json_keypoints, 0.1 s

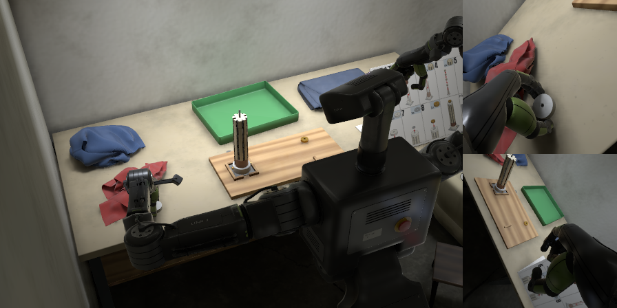R 318 -315 331, 0 -1 -100, 83 56 0, 18, tips 17 23 107, 17 70 108, 7 43 74, -10 40 66, -22 39 59. L 474 443 15, 1 0 -100, -97 26 -1, 48, tips 15 -15 124, 23 -78 126, 6 -77 125, -10 -40 66, -22 -39 60. Base. Camera -787 631 1180, 74 -27 -62, -37 -93 -4
{"right": {"points": [317.8, -314.4, 450.5, 301.8, -325.8, 330.6, 333.6, -304.3, 330.5], "thumb": [16.7, 23.3, 106.6], "index": [17.1, 70.0, 108.2], "middle": [6.5, 43.4, 73.8], "ring": [-9.7, 40.1, 66.2], "little": [-21.6, 38.6, 59.5]}, "left": {"points": [473.6, 442.9, 134.6, 441.5, 451.6, 14.4, 506.9, 434.4, 14.8], "thumb": [15.3, -15.2, 124.2], "index": [23.4, -78.2, 125.5], "middle": [6.5, -77.4, 125.1], "ring": [-10.0, -40.3, 66.1], "little": [-21.7, -39.0, 59.9]}, "base": [0.0, 0.0, 0.000]}

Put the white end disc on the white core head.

{"right": {"points": [317.9, -314.4, 450.5, 301.8, -325.9, 330.6, 333.6, -304.4, 330.4], "thumb": [16.6, 22.8, 106.7], "index": [17.1, 70.4, 108.2], "middle": [6.5, 43.5, 73.9], "ring": [-9.7, 40.1, 65.9], "little": [-21.3, 38.7, 58.8]}, "left": {"points": [473.7, 443.0, 134.5, 445.7, 450.6, 14.3, 503.2, 435.4, 14.7], "thumb": [15.3, -18.4, 124.2], "index": [23.4, -73.1, 125.6], "middle": [6.5, -72.4, 125.1], "ring": [-10.1, -40.4, 66.2], "little": [-21.5, -39.0, 59.9]}, "base": [0.0, 0.1, 0.000]}
